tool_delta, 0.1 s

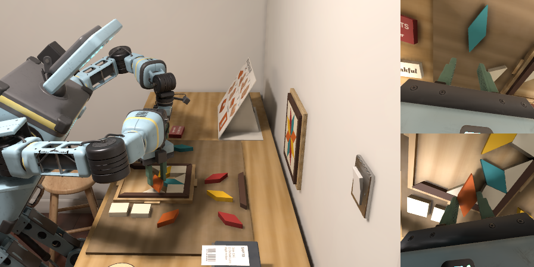R -148 711 1305, 0 100 0, 82 0 58, 38. L -143 699 1670, -1 100 0, -3 0 -100, 45. Base. Camera 1600, 0 39 92, 100 1 0

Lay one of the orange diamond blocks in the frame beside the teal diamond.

R514523506499500487492 L500500500 B500500500
